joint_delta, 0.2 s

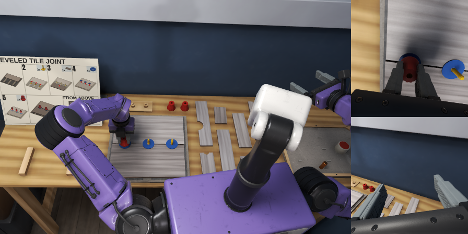R joints 147 122 77 144 61 76 -17, 416 -375 393, 94 16 -29, 22 -95 21, 94. L joints 131 35 24 104 107 58 9, 499 262 57, 0 -1 -100, -20 -98 1, 26. Torso joints 733. Base. Camera -183 236 1048, 60 -16 -78, -19 -98 6

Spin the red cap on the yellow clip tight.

R500500501501500501500500 L486524526500459527118497
